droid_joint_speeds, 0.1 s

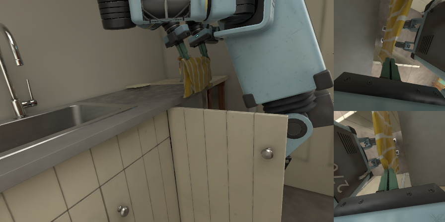R joints 106 31 -75 128 114 -93 14, 267 -73 1076, -30 11 -95, 95 -5 -30, 2. L joints 110 42 -78 130 117 -92 -1, 279 124 1077, -30 -12 -95, -95 5 30, 2. Torso joints 469. Base. Camera -94 836 1064, 56 -78 -26, -83 -55 -12

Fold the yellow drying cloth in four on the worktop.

[-0.16, 0.04, -0.29, 0.05, -0.25, 0.19, -0.08, 1.00, -0.28, 0.02, -0.17, 0.02, -0.27, 0.10, -0.07, 1.00, 0.007, 0.000, 0.000, 0.00]
